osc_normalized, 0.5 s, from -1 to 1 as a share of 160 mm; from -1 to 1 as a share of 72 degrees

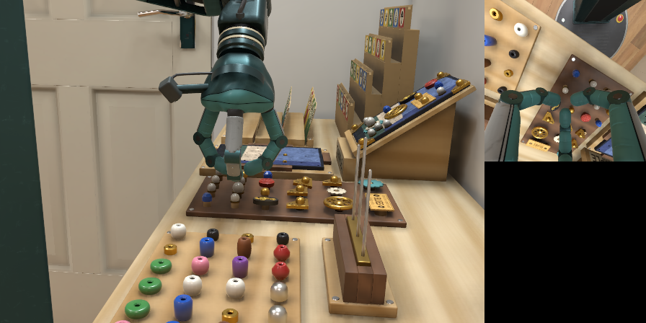R 172 -186 42, 0 0 -100, 52 85 0, 19, tips 0 -17 136, 15 9 136, -15 9 136. Base. Camera -111 -777 248, 42 86 -27, 90 -44 2

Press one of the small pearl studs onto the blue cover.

[-0.009, 0.006, -0.077, 0.000, 0.000, 0.000, 0.74, 0.000, 0.000, 0.000, 0.000, 0.000, 0.000, 0.000, 0.000, 0.000, 0.000, 0.000, 0.000]
